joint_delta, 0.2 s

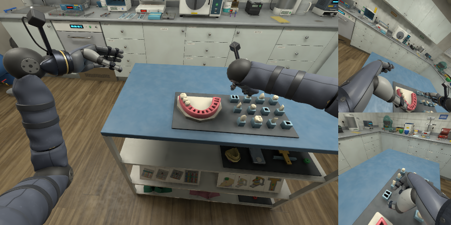R joints 92 35 -98 88 44 -89 144, 691 -237 123, 52 12 -85, 23 -97 0, 18, tips 15 24 124, 15 70 126, 6 43 74, -10 40 66, -22 39 59. L joints 36 22 11 116 58 -87 66, 567 210 290, 26 -90 -35, -96 -29 5, 96, tips 15 12 123, 21 -106 124, 4 -106 125, -13 -107 122, -28 -104 102. Torso joints 690. Camera 130 8 522, 69 7 -72, 10 -100 0

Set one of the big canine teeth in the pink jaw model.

R497539487476474536519499t500499500i500499499m500500500l501500500 L499500500500500500499500
